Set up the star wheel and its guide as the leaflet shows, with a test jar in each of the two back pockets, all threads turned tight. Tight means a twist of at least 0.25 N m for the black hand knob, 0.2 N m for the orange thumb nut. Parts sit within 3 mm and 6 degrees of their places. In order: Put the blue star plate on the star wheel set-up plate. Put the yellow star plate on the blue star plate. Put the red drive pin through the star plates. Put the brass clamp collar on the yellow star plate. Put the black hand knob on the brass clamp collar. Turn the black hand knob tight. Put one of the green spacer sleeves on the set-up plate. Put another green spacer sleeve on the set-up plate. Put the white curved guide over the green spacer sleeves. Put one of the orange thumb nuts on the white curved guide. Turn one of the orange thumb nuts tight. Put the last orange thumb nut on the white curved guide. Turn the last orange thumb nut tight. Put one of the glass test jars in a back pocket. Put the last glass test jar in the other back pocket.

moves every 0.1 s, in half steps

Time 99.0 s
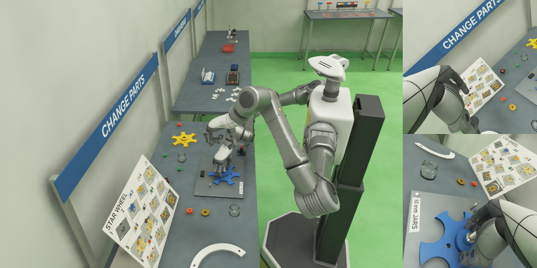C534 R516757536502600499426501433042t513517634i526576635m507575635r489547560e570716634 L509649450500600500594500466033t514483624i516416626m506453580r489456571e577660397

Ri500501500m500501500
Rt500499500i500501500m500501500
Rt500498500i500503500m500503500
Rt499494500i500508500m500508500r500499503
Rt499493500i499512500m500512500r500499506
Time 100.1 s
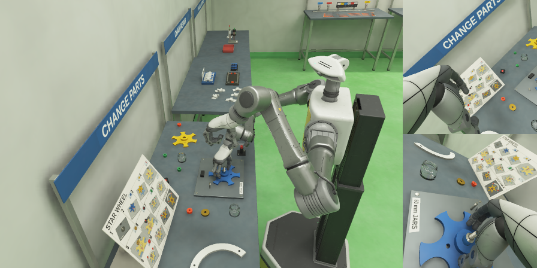C534 R516757536502600499426501433062t512512634i525590635m507589635r489543571e570716634 L509649450500600500594500466033t514483624i516416626m506453580r489456571e577660397

hold
R502496501
hold
R502494501
R502494501
hold
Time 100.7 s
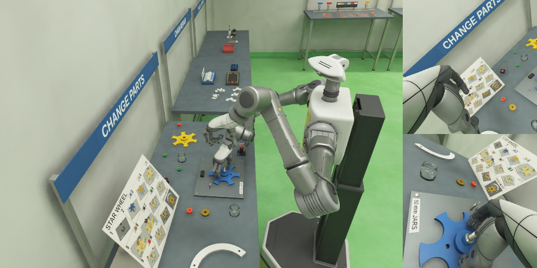C534 R516756536502600500426501433061t512512634i525590635m507589635r489543571e570715634 L509649450500600500594500466033t514483624i516416626m506453580r489456571e577660397

R502496501
hold
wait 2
R499482509500502500500m500501500
R492466521500504500500
R474464546500508500500e498468528
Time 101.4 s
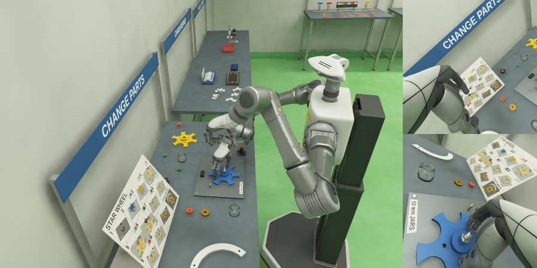C534 R515753537502600499425501434062t512512634i525590635m507590635r489543571e569713635 L509649450500600500594500466033t514483624i516416626m506453580r489456571e577660397

R457474572501512502500
R444482592501518502500
R439488602500520500500
R438494607500524500500
R437496607501526502500
